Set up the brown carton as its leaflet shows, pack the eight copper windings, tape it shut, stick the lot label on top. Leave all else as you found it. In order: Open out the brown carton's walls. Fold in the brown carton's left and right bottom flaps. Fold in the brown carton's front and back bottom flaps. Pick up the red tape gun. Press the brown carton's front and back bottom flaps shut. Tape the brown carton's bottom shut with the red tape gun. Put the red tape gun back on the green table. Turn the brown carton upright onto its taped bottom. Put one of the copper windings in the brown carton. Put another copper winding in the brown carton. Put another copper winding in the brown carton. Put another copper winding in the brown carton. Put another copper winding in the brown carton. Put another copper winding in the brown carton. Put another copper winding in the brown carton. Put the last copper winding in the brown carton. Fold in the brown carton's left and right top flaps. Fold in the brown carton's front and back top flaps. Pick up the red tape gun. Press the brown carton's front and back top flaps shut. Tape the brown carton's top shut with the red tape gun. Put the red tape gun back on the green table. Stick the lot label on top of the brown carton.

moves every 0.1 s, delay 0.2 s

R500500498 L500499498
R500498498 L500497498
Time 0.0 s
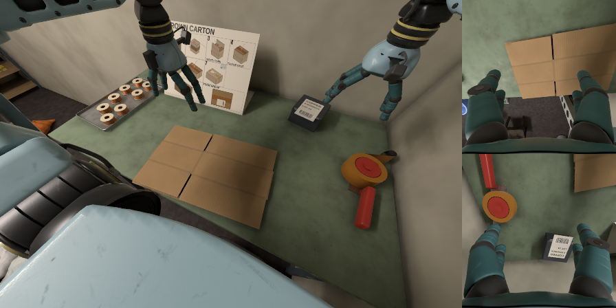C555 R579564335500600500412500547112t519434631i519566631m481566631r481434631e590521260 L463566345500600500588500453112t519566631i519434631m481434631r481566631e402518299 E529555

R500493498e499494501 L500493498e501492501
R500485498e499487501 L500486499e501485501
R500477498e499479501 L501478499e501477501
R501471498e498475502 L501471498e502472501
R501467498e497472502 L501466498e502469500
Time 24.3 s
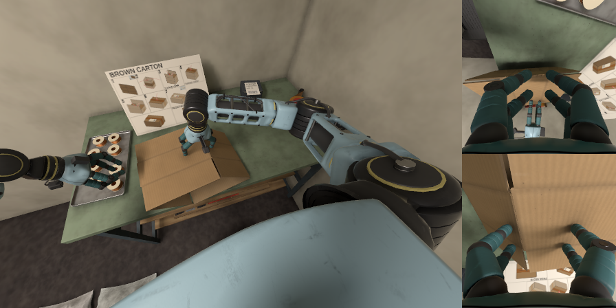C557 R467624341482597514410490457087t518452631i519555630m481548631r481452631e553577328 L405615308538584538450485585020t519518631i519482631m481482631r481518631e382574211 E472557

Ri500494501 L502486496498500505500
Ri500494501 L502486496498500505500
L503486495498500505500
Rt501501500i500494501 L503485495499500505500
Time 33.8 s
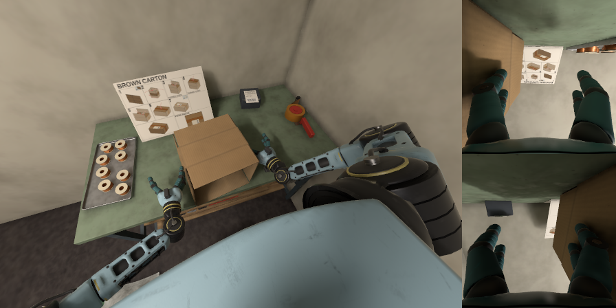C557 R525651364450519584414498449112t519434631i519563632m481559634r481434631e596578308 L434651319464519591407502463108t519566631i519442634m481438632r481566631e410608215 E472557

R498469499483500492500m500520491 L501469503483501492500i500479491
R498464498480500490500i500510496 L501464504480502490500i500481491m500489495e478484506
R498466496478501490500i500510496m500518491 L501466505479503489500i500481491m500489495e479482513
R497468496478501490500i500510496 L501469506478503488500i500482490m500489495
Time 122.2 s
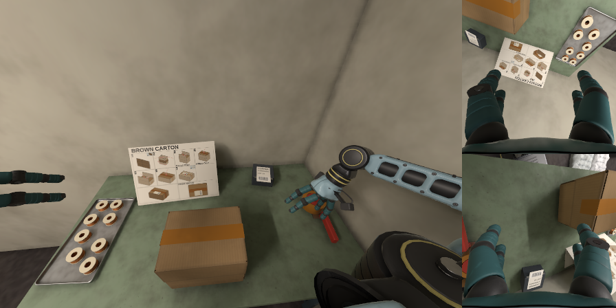C539 R563619327461591488409460493112t518434631i519566631m481566631r481434631e619553266 L402562293506583555408526471112t519566631i519434631m481434631r481566631e380542193 E473538

R500497500 L500497499
R500491500e500492500 L500492499e500492500
R500484499e500485500 L500485499e500485500
R500482498e500481500 L500482498e500481500
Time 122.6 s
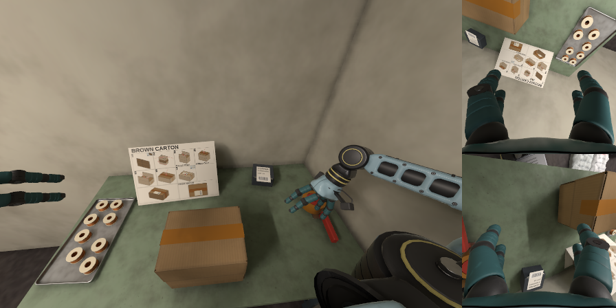C539 R563618327461591488409460494112t518434631i519566631m481566631r481434631e619553267 L402562293506583555408526471112t519566631i519434631m481434631r481566631e380542193 E473538

R500486498e500485500 L500486498e500485500
L500492498
hold
hold
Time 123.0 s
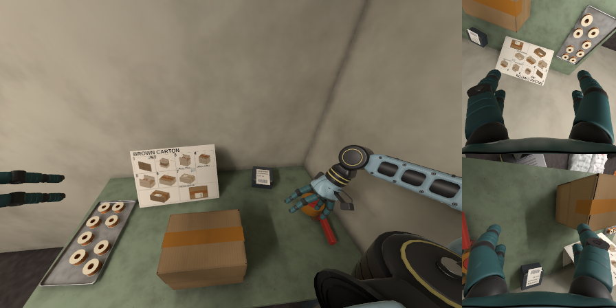C538 R563619327461591488409460494112t518434631i519566631m481566631r481434631e619553267 L402563293506583555408526471112t519566631i519434631m481434631r481566631e380542193 E473538

hold
hold
hold
B500501498
B497509489
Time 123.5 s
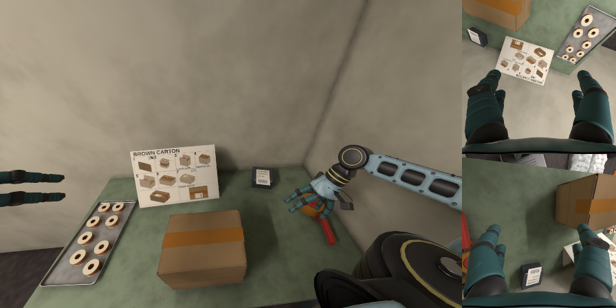C539 R563619327461591488409460494112t518434631i519566631m481566631r481434631e619553267 L402562293506583555408526471112t519566631i519434631m481434631r481566631e380542193 E473538

B494522474
L498500496 B490537456
B488549443
B486556434
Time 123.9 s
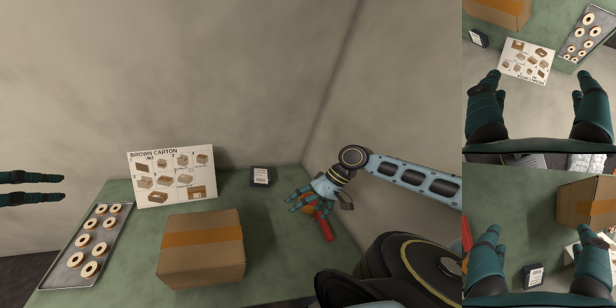C539 R563619326460591487409460494112t518434631i519566631m481566631r481434631e617553265 L402562293506583555408526471112t519566631i519434631m481434631r481566631e378542191 E473538

B486559431
B487556433
B488549441
B490538455
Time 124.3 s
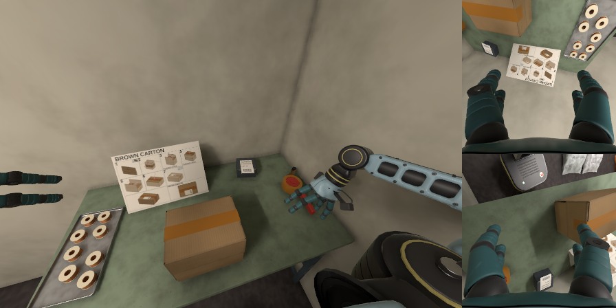C538 R563618327461591488409460494112t518434631i519566631m481566631r481434631e618553264 L402562293506583556408526471112t519566631i519434631m481434631r481566631e378542195 E473538

B494524472
B498509488
hold
R504502503
